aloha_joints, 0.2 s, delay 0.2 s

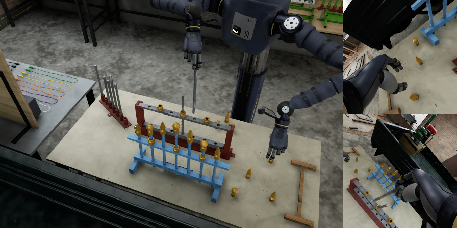R joints 103 25 -82 100 -101 67 -142, 535 35 524, 6 5 -100, 75 66 8, 4, tips 15 38 125, 25 57 126, 6 57 125, -10 43 56, -22 42 51. L joints 54 81 -98 115 16 -50 98, 420 420 142, 0 -1 -100, -91 -42 0, 40, tips 15 -19 124, 24 -74 125, 6 -74 125, -10 -40 66, -21 -39 59. Torso joints 850. Base. Camera 1343 652 1252, -51 -48 -71, -68 73 -1
[0.943, 1.409, -1.706, 2.007, 0.278, -0.866, 1.709, 0.42, 0.015, -0.019, 0.124, 0.024, -0.074, 0.125, 0.006, -0.074, 0.125, -0.010, -0.040, 0.066, -0.021, -0.039, 0.059, 1.803, 0.440, -1.427, 1.748, -1.755, 1.178, -2.472, 0.04, 0.015, 0.038, 0.125, 0.025, 0.057, 0.126, 0.006, 0.057, 0.125, -0.010, 0.043, 0.056, -0.022, 0.042, 0.051, 0.850, 0.000, 0.000, 0.000]

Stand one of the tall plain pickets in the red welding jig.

[0.942, 1.411, -1.706, 2.008, 0.277, -0.865, 1.710, 0.42, 0.015, -0.019, 0.124, 0.024, -0.074, 0.125, 0.006, -0.074, 0.125, -0.010, -0.040, 0.066, -0.021, -0.039, 0.059, 1.773, 0.413, -1.451, 1.744, -1.807, 1.149, -2.441, 0.00, 0.017, 0.053, 0.119, 0.022, 0.049, 0.123, 0.006, 0.051, 0.122, -0.010, 0.044, 0.055, -0.022, 0.042, 0.051, 0.850, 0.000, 0.000, 0.000]
